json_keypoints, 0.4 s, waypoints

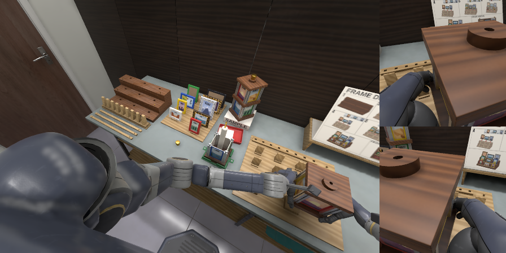R 498 -326 143, -2 57 -82, 100 3 0, 96, tips 15 -19 118, 20 115 117, 3 116 119, -13 113 118, -29 110 98. L 496 -230 142, 0 -57 -82, -100 -1 1, 96, tips 14 19 119, 21 -117 117, 3 -116 120, -12 -113 118, -28 -107 100. Base. Head 30 48. Camera 103 36 779, 57 33 -75, 50 -87 0
{"right": {"points": [499.7, -394.6, 241.6, 439.6, -327.4, 143.5, 555.6, -324.5, 143.0], "thumb": [14.8, -19.4, 118.3], "index": [20.3, 114.8, 117.4], "middle": [3.1, 115.8, 119.1], "ring": [-12.6, 113.1, 118.0], "little": [-28.6, 109.8, 97.9]}, "left": {"points": [495.7, -161.4, 240.0, 437.7, -230.9, 142.2, 553.7, -229.6, 141.4], "thumb": [14.5, 19.1, 118.6], "index": [20.9, -116.8, 116.9], "middle": [3.5, -116.2, 119.8], "ring": [-12.3, -112.8, 118.1], "little": [-27.5, -107.3, 100.2]}, "base": [0.0, 0.0, 0.000], "head": [0.525, 0.845]}

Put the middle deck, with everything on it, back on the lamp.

{"right": {"points": [502.7, -384.3, 328.3, 442.0, -317.1, 230.4, 558.0, -313.7, 229.7], "thumb": [15.7, 5.1, 124.3], "index": [18.9, 96.1, 123.2], "middle": [5.2, 101.0, 122.0], "ring": [-12.7, 112.9, 118.1]}, "left": {"points": [499.4, -150.3, 327.0, 440.5, -218.8, 229.2, 556.0, -219.4, 228.3], "thumb": [14.5, -6.1, 124.7], "index": [20.5, -94.1, 123.8], "middle": [5.3, -102.4, 122.5], "ring": [-12.3, -112.8, 118.2], "little": [-28.6, -109.8, 98.1]}, "base": [0.0, 0.1, 0.000]}
